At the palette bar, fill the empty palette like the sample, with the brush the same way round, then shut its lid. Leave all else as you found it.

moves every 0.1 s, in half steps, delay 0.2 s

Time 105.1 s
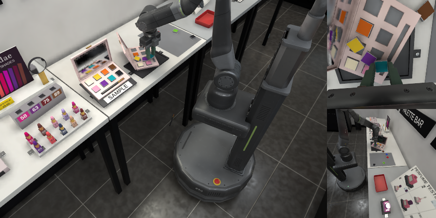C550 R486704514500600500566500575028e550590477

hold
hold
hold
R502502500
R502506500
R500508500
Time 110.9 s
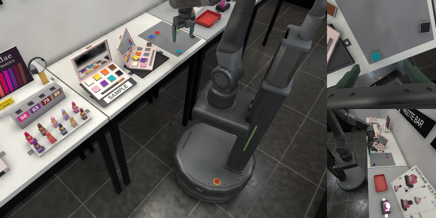C550 R531688538500600499592501540100e576586471

R546458535500566500500
R548462539502564498500
R549462541502564498500
R548462539500566500500
R548464537500566500500
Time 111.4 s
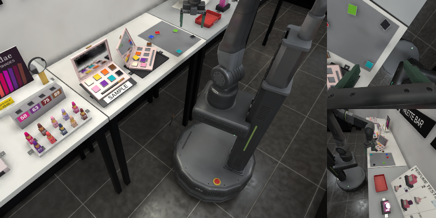C550 R543677548500600500598500481100e578586469

R546466537500564500500
R542468536500564498500
R537470531500566498500
R532476525502566498500
R525480520502564500500
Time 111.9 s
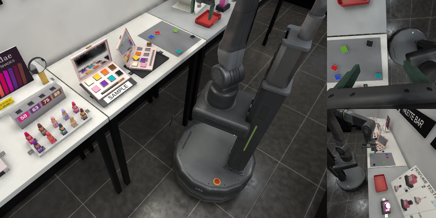C550 R555668558500600499569500428100e577586472

R521484515500562500500
R514488510500552500500
R509492507500538500500
R504496501500520500500
hold
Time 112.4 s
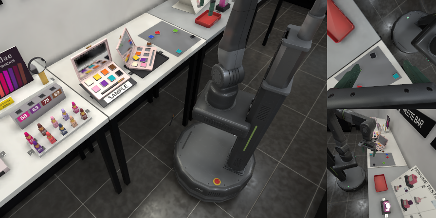C550 R560664562499600500525500403100e577586474

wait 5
R498500498
hold
hold
hold
R488500486500494498500
R473500472502486498500
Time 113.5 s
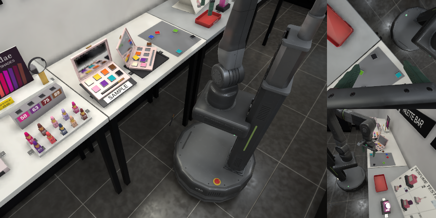C550 R560664562499600500523500403100e577586474

R454498452502478500500
R440498436500472500500
R430500424500468500500
R428500416500468500500
R430500412500468500500
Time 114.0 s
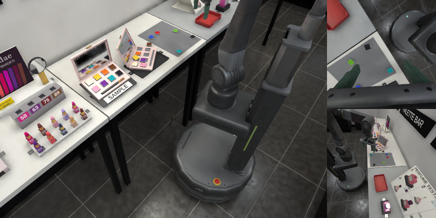C550 R547664549501600501542500409100e581586465

R432502411500468500500
R433502409500468500500
R437504406500468500500
R441504404500468500500
R444506401500468500500
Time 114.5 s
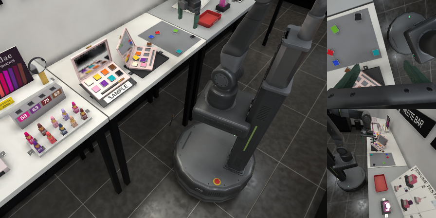C550 R530665525501600502567501426100e592587459

R450506398500468500500
R454506398498468500500
R458506397498468500500
R462508395500468500500
R465510392500468500500
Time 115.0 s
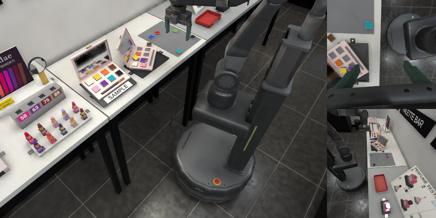C550 R517666498502600503586500449100e600588464

R469510391498468500500
R473510391498468500500
R477510390500470500500
R483512389500470500500
R487512389500468500500
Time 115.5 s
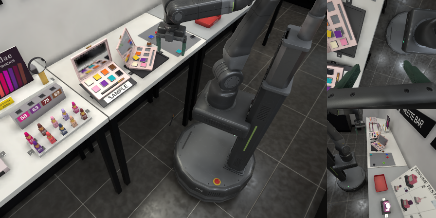C550 R510669469501600505597500476100e598588473

R491512388498468500500
R495514387498468500500
R499514389500468500500
R503514388500468500500
R506514392498468500500
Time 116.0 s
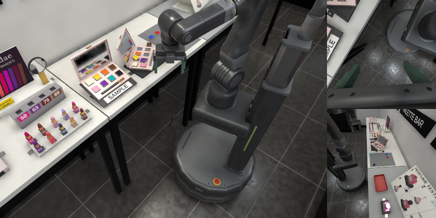C550 R508672440499600506600500505100e588586475

R507514398498468500500
R507512412500468500500
R507510426500470500500
R504506449500474498500
R503504469498482498500
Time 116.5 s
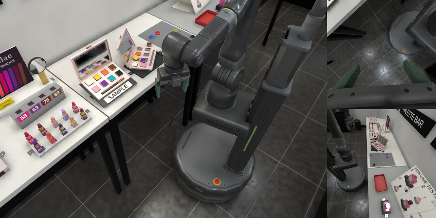C550 R510676415497600507594500534100e578586467

R500502486498490500500
hold
hold
hold
hold
hold
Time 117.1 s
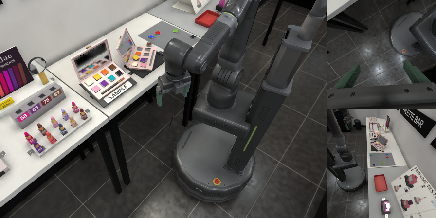C550 R510676410497600506591500542100e576586465

hold
R501500504
R501500506
hold
R500498502
hold
R501500504500500500460
R498500516500496500460
R495498535500490500460
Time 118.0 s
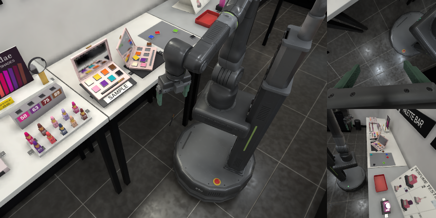C550 R510676411497600506591500542100e577586465

R490498564498484498500
R485500589498480498500
R482500604500478500460
R480500610500478500464
R481500614500478500500
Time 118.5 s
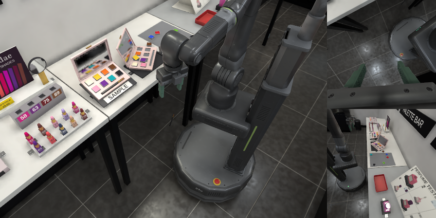C550 R508676426497600504585500553060e583586472

R481500614500478500500
R481502612500476500500
R479502613502476498500
R477504613502478498500
R475506611500478500500
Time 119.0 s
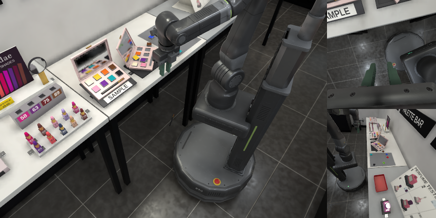C550 R502677456497600502571501570025e589586472

R475508611500478500500
R475510611502476500500
R473514611502476498500
R470516610502478498500
R468520610502478500500
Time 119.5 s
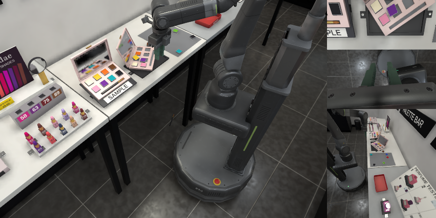C550 R496679485497600501555501583025e580586468

R468522608500478500500
R468526608500478498500
R465530604502476498500
R466544594502476500500
R470556579502478500500
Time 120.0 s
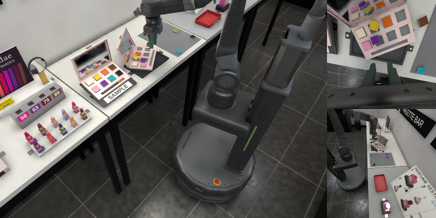C550 R487685513499600499537501593025e560588475

R476562554502478498500
R482560529502478498500
R489548510500482500500
R496530503500486500500
R500514500
